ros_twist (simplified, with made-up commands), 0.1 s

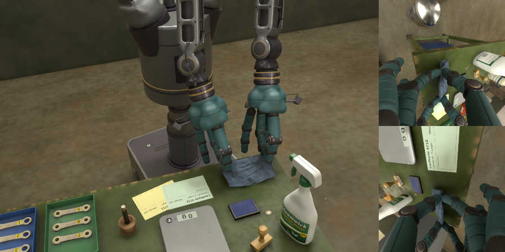R 750 -166 56, 49 6 -87, -86 18 -47, 0, tips 0 -16 232, 37 124 232, 0 11 235, -37 125 233. L 784 -21 60, 44 -22 -87, 86 -17 48, 0, tips 0 13 233, 37 -124 233, 0 -14 235, -37 -124 232. Camera 1539 -636 966, -71 31 -63, 44 89 -5

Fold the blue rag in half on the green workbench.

right_twist: {linear: {x: -0.080, y: 0.012, z: -0.036}, angular: {x: -0.03, y: -0.36, z: -0.02}}
right_gripper: {position: 0.000}
right_thumb: {thumb_x: 0.000, thumb_y: 0.000, thumb_z: 0.000}
right_index: {index_x: 0.000, index_y: 0.000, index_z: 0.000}
right_middle: {middle_x: 0.000, middle_y: 0.000, middle_z: 0.000}
right_ring: {ring_x: 0.000, ring_y: 0.000, ring_z: 0.000}
left_twist: {linear: {x: -0.071, y: 0.011, z: -0.035}, angular: {x: -0.12, y: -0.40, z: -0.05}}
left_gripper: {position: 0.000}
left_thumb: {thumb_x: 0.000, thumb_y: 0.000, thumb_z: 0.000}
left_index: {index_x: 0.000, index_y: 0.000, index_z: 0.000}
left_middle: {middle_x: 0.000, middle_y: 0.000, middle_z: 0.000}
left_ring: {ring_x: 0.000, ring_y: 0.000, ring_z: 0.000}
